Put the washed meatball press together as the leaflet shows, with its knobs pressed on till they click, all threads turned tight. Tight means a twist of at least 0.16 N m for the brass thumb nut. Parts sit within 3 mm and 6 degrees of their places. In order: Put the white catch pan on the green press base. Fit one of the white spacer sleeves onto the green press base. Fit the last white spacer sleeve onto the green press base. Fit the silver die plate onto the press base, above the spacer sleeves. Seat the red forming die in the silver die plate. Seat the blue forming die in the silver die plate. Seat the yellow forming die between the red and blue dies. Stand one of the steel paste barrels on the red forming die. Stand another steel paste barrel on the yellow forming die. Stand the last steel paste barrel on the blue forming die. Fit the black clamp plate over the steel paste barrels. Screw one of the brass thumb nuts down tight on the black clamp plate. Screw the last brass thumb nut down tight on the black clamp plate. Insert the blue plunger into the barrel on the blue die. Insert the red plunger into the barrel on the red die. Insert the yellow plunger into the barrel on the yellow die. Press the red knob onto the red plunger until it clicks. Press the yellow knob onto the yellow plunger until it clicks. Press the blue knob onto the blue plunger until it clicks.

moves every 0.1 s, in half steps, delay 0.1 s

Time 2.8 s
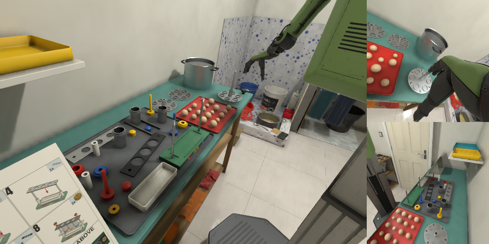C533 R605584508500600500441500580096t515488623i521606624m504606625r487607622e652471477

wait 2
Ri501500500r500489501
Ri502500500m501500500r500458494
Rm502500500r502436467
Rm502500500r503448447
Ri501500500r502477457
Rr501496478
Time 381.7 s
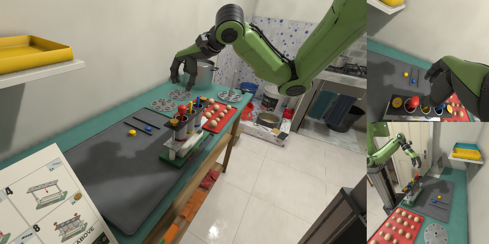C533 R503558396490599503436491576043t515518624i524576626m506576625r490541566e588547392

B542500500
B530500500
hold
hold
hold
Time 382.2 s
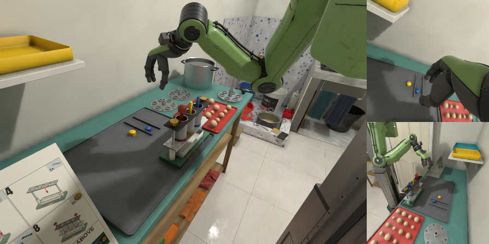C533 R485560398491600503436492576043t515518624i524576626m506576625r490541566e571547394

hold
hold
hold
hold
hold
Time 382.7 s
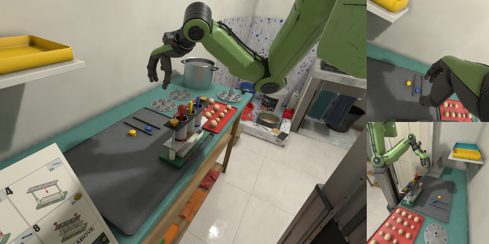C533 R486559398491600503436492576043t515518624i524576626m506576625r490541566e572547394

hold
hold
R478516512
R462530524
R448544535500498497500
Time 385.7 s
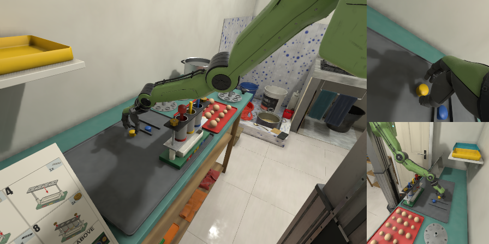C533 R454628424500600500423500564043t515518624i524576626m506576625r490541566e533544384

R500520500
hold
hold
R500500500
hold
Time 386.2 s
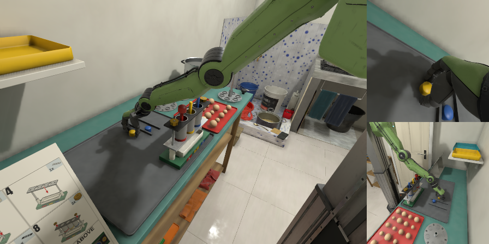C533 R454631424500600500423500563043t515518624i524576626m506576625r490541566e528541383

R500500500
Rt500504500i500495500m500496500
Ri500494500
R503500500t500504500i500494500m500496500
Rt500504500i500494499m500496500
Ri500494500m500496500
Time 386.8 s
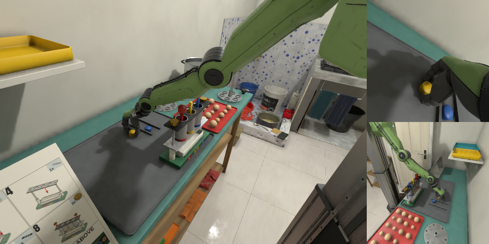C533 R454631424500600500423500563035t515522624i524571626m506572625r490541566e528541383

Rt500503500i500495500m500496500
Rt500504500i500496500m500496500
Ri500494500m500496500
Rt500499500i500499500m500496500
Rm500495500
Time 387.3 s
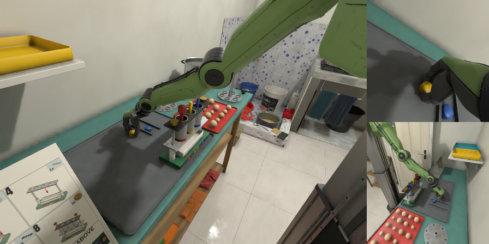C533 R455631424500600500423500563025t515525624i524565626m506566625r490541566e528541383

Rm500495500
Rt500503500i500498500m500501500
Rt500512498i499494499m500498499r500500499
Rt501514497i499493498m500497498r500500497
Ri499493498m500495498
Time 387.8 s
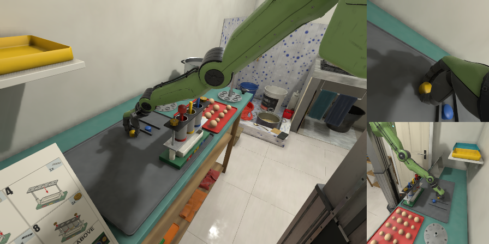C533 R455631424500600500423500563024t515524625i524563626m506564625r490541566e528541383

Rt502514496i499492497m499493497r500500497
Rt502516496i499491497m499493497r500500497
hold
Rm500493497r500500497
Rt502517495r500501497
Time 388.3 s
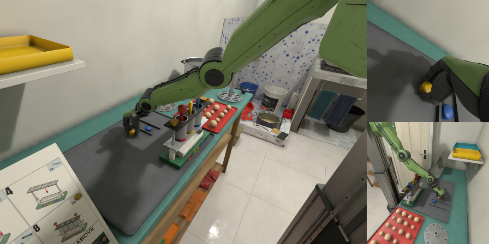C533 R455631424500600500423500563022t515526624i524562625m506563625r490541561e528541383

Ri498491497
Rt502518495r500501498
R500496500t502518495i498490497m500492497r500501498
R500482500t502519495
R501466501500504500500r500501499
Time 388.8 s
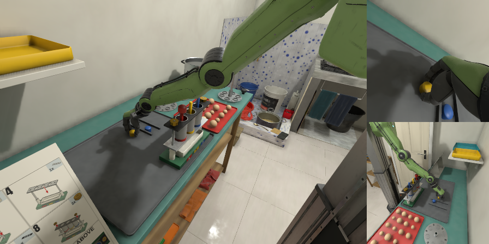C533 R455631424500600500423500563022t515526624i524562625m506563625r490542557e528541383

R514450509499512499500
R528442515499520499500t502520494
R546436520496526498500t503521493i498489496m499491496
R559432519497532497500t503522493i498488496m499490496
R568428511497534497500
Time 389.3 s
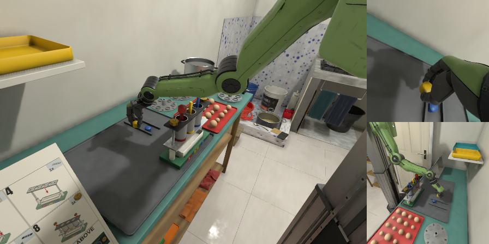C533 R460619427501600498432502573022t515526624i524562625m507563625r490543556e543547386

R569426501499534499500
R571424491499532499500
R571424483501528499500
R572428474501526499500
R572430468501526499500
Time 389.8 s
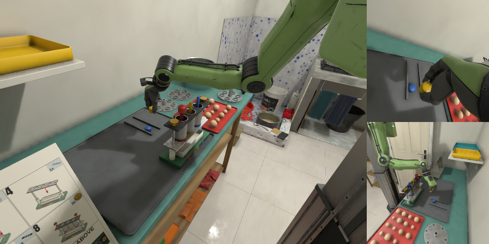C533 R478600427501600497455503589021t515526624i524562625m506563625r490543556e563547394

R571432464503524500500
R571434461503522500500
R572438460503520500500
R574440459503518500500
R569444460503516500500
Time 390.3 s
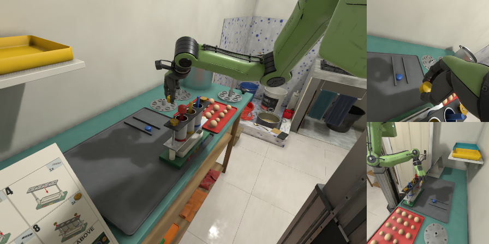C533 R497582418500600499475501597021t515526624i524562625m506563625r490543556e578543400

R564450463503516500500
R555462468500516500500
R545478475500514500500
R525502485
R509520495496500498500
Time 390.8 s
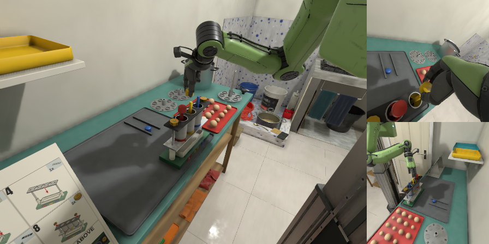C533 R513571410499600501488498599021t515526624i524562625m506563625r490543556e587539403

R500520500
R499508499499498499500
hold
hold
R500500500
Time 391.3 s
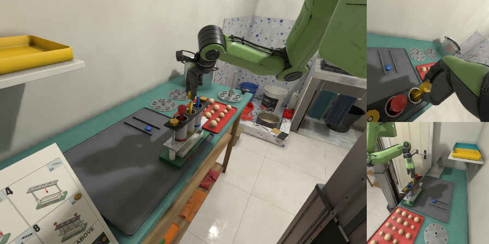C533 R514574409500600500488500599021t515527624i524562625m506563625r490543556e588539402

R500506500499500501500
R500510500
R500512500498500504500
R501512499498500504500
R500510497498498504500
R499510499499494501500
